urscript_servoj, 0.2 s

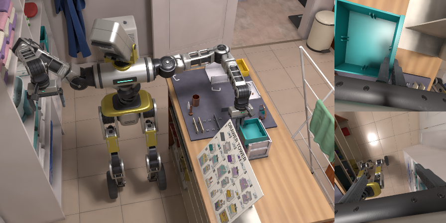R joints 2 136 25 93 -40 105 -159, 322 -336 458, 0 0 -100, 0 -100 0, 110. L joints 67 100 -69 100 93 -76 2, 354 536 156, 20 0 -98, 2 -100 0, 8. Torso joints 459. Base. Camera 1463 -46 1547, -67 13 -73, 19 98 -1
servoj([0.0270, 2.3819, 0.4292, 1.6314, -0.6918, 1.8405, -2.7790]) # right
rq_move(0) # right
servoj([1.1740, 1.7403, -1.2120, 1.7398, 1.6251, -1.3213, 0.0329]) # left
rq_move(237) # left
set_torso([0.459])
set_base([0.000, 0.000, 0.0000])

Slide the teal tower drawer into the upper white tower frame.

servoj([1.1611, 1.7406, -1.2277, 1.7421, 1.6199, -1.2912, 0.0345]) # left
rq_move(255) # left
